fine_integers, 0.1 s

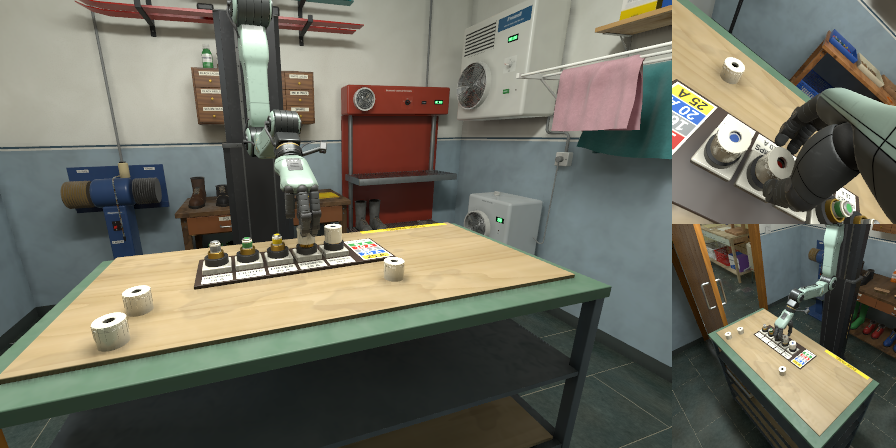R 534 40 96, 0 0 -100, 100 -3 0, 47, tips 20 23 149, 31 89 150, 8 89 150, -13 48 79. Base. Camera 1236 -121 300, -91 31 -27, 32 95 -2
53374,4035,9585,-22532,-21851,39,4664,1956,2328,14875,3071,8878,15026,791,8924,15003,-1323,4811,7945,0,0,0

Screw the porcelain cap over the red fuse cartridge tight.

53459,3966,9577,-19863,-24316,41,4640,1935,2317,14874,3119,8895,15025,792,8951,15001,-1321,4811,7956,-11,0,-1
